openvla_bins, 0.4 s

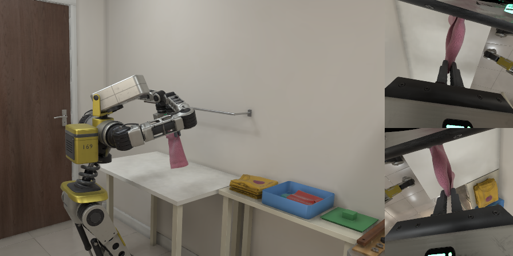R -83 35 1897, 17 94 30, 79 -31 53, 11. L -145 20 1977, 18 94 31, -79 32 -52, 8. Base. Camera 649, 4 -99 -16

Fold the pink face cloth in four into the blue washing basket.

128 128 128 128 128 128 19 129 128 128 128 128 128 15 128 128 151
